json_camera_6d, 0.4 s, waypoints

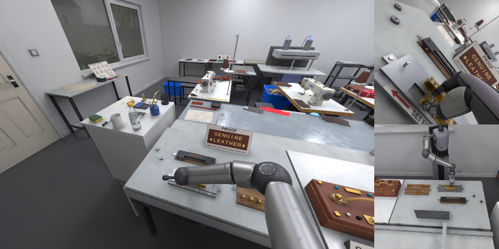R 4 290 693, 1 82 58, 31 -55 77, 7, tips 14 25 105, 13 52 106, 5 38 53, -8 36 47. Base. Camera 670, 0 -82 -57
{"arm": {"position": [0.004, 0.290, 0.693], "rotation": [-0.949, -0.176, 0.261, 0.314, -0.551, 0.773], "gripper": 0.007, "thumb": [0.014, 0.025, 0.105], "index": [0.013, 0.052, 0.106], "middle": [0.005, 0.038, 0.053], "ring": [-0.008, 0.036, 0.047]}, "base": [0.000, 0.000, 0.000]}

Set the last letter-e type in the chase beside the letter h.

{"arm": {"position": [0.041, 0.262, 0.660], "rotation": [-0.949, -0.176, 0.260, 0.314, -0.551, 0.773], "gripper": 0.021, "thumb": [0.013, 0.016, 0.104], "index": [0.012, 0.062, 0.105], "middle": [0.005, 0.039, 0.056], "ring": [-0.008, 0.035, 0.051]}, "base": [0.000, 0.000, 0.000]}
